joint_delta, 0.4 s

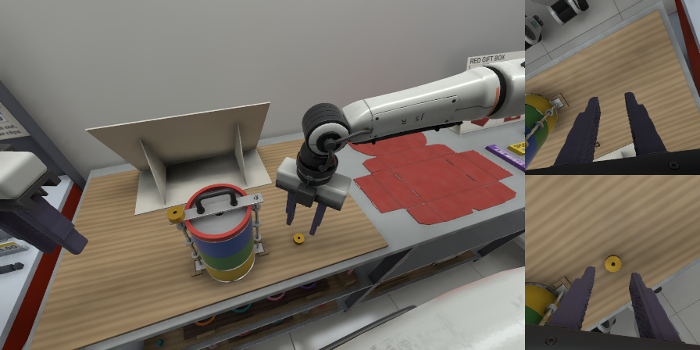R joints 107 52 -117 123 -88 73 -63, 371 -214 95, 0 0 -100, -75 -66 0, 46. L joints 98 49 -81 113 -79 101 -137, 405 202 225, 0 -1 -100, 39 92 0, 34. Torso joints 362. Base. Head -21 45. Camera 146 -29 533, 66 -25 -71, -36 -93 0

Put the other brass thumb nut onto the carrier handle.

R461494483492454469504500 E500500
